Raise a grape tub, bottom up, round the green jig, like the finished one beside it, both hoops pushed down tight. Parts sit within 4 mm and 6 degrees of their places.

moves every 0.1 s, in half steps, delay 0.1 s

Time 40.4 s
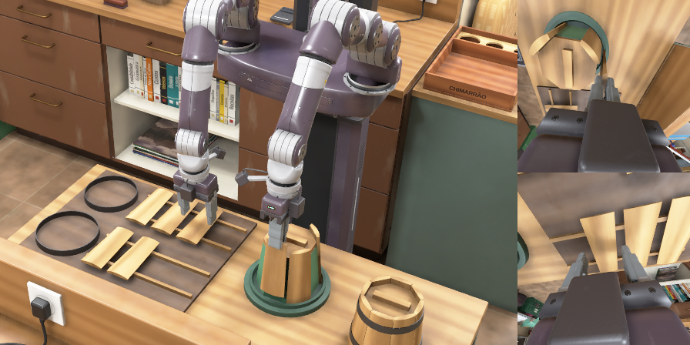C536 R476825650505599510412500547064e479705675 L521795591496600491453490412009e546688640

hold
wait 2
R501512501 L504512504
R503526503 L510524507
R503532503 L507530507
R504532504 L504526504
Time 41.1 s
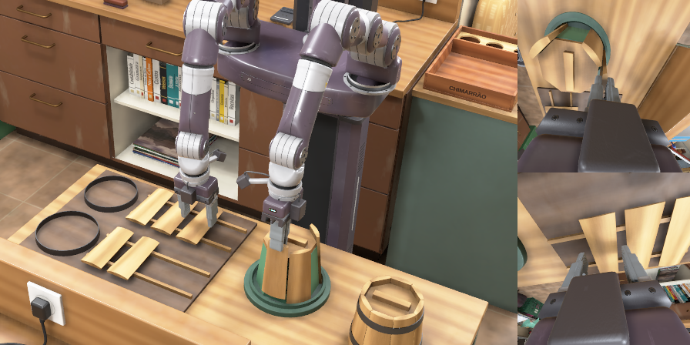C536 R476828651505599510412500547064e479707674 L522797591496600491453491412009e546689639

R503528503 L502522504
R502520504 L500516503
R502510504 L500508503
R500502503499498501460 L500506503501500501510
R500500500499498501460 L501506501501500501509
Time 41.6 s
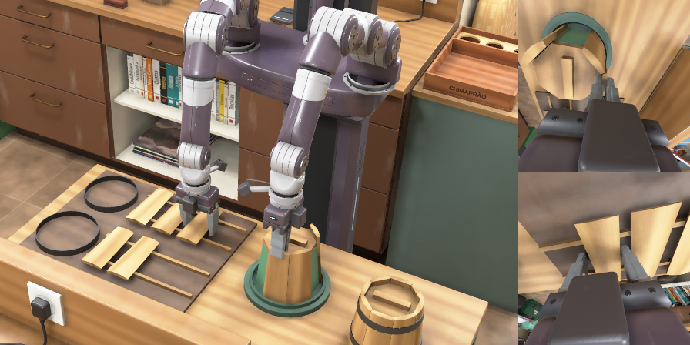C536 R477835651505599509412500547059e480713673 L522802592496600491453490412012e545693637

R500498500500500500490 L500502500
R499498501500502500490
R500496503500500500490 L500492503
R500480503499502499500 L500478503
R500460503500506497500 L499460507499502501510
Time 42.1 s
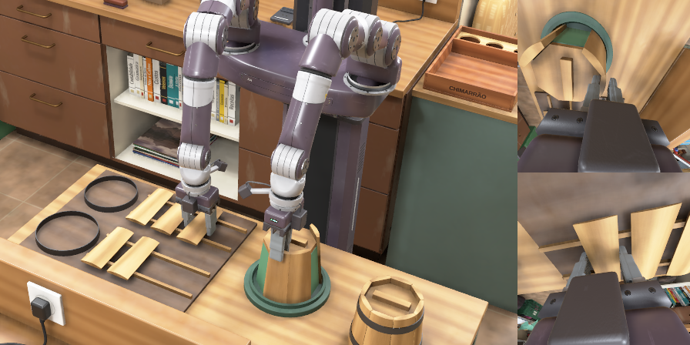C536 R477835651505599509411500547053e480713673 L522803592495600492453491412018e546693637

R502432507501518490500 L489446526502518507500
R503416511502530483500 L479442549503536514500
R503420514504540476500 L469450567502548521500
R502438516502546472500 L465460577502556524500
R500452514503550470500 L464468579501560525500
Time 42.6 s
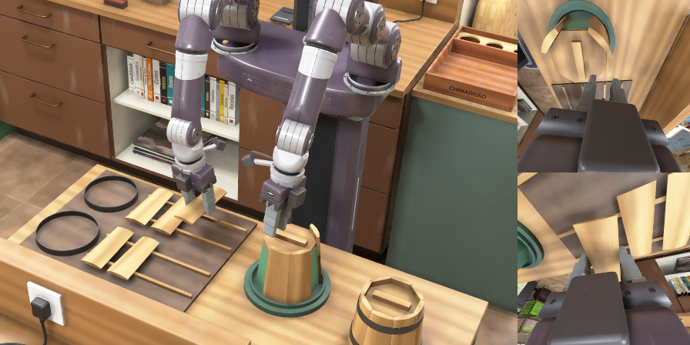C536 R477816653520598507427511567053e474697680 L517790602482598496433484428028e549679645

R502462516503552470500 L461470579498560528500
R500466514502552472500 L464474579497556530500
R500466514502550472500 L466474580495556531500
R500466514502550472500 L466474580491556533500
R499466513502550472500 L466474580487554534500
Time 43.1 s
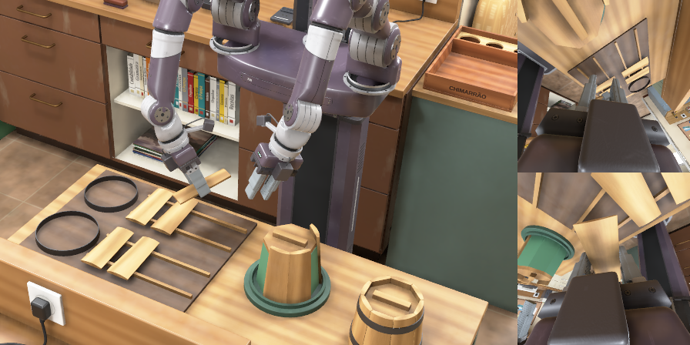C536 R477807656544590495466522591053e466693687 L509783621461592507412465467028e551673651

R499468513502548472500 L467474579485552536500
R497466511502548472500 L467476579483550536500
R497466511502548472500 L465480577480548539500
R497468511502546474500 L467482576480544539500
R497474509502540477500 L474484566481538532500
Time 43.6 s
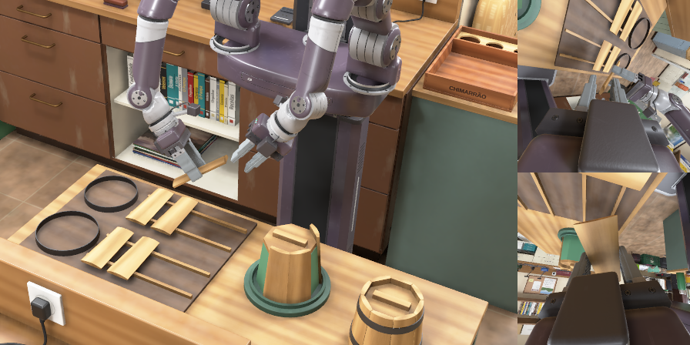C536 R476798659559575469522522595053e457689698 L498777644437575519427434519028e551670658

R497478509501532482500 L480488556484532526500
R499484507501524487500 L487492540489522520500
R500488503500516492500 L491494524493514516500
L497496511
R501498501 L502498504499502501500
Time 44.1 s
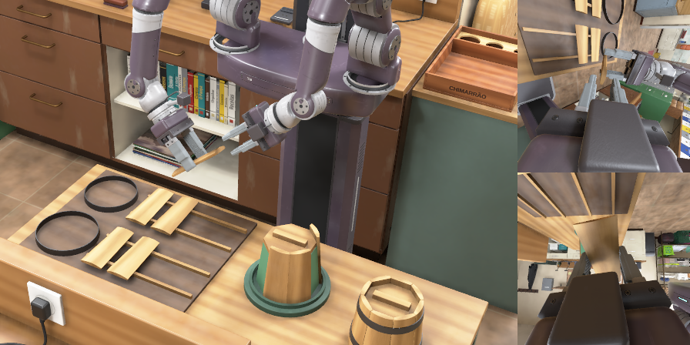C536 R476793660559568456546517587053e455688701 L494774655428565526448426541028e550672659

hold
R501498501500500500500
Le491498483
Le491498483
R501498501
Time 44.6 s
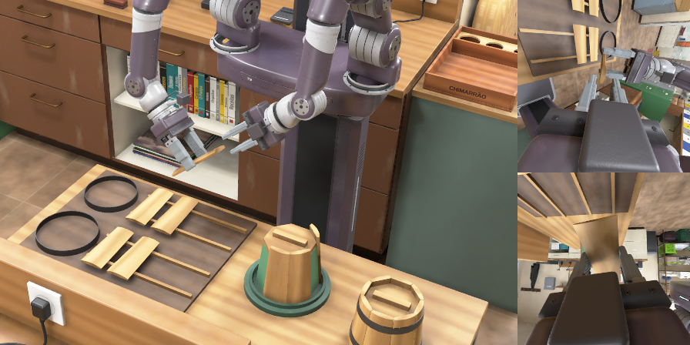C536 R476793660559567456547516587053e455688701 L494774655428565526448426542028e549672659

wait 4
R503498500
hold
hold
hold
L490510507
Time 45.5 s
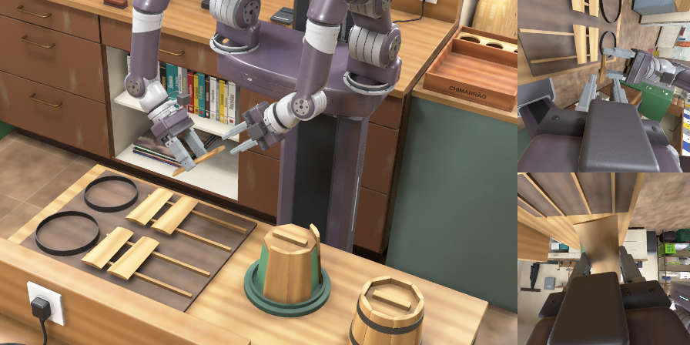C536 R476793660559567456546516587053e455688701 L494774655428565526448426542028e549672659

L481520512
L475524515499498501500
L475522512
L479520511
L485514508
